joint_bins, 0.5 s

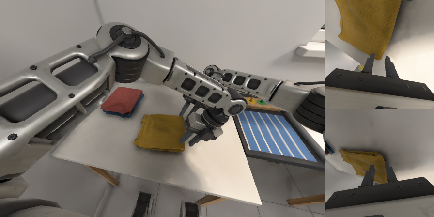R joints 83 20 -94 65 -62 80 -148, 476 -34 54, -34 39 -85, 6 -90 -43, 30. L joints 102 -15 -118 76 116 -89 88, 343 -44 54, -15 42 -90, 6 -90 -43, 30. Torso joints 302. Base. Camera 120 14 438, 70 12 -70, 17 -99 0

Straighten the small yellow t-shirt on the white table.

121 125 126 123 125 123 123 69 110 130 132 123 111 125 133 69 129 128 128 128
